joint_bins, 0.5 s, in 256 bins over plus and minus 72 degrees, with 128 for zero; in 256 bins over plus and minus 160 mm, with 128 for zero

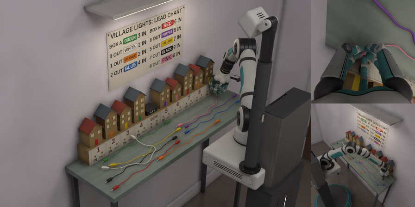R joints 47 47 79 20 43 -132, 572 -467 903, 32 0 -95, 30 95 10, 15, tips 0 -16 147, 17 -5 147, 10 13 147, -6 13 146, -13 -7 146. Torso joints 667. Base. Camera -800 1597 2229, 58 -64 -50, -74 -67 1

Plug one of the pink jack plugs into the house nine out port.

129 126 131 130 127 125 47 128 122 128 132 126 128 131 133 128 120 133 129 119 128 128 128 128 128 128
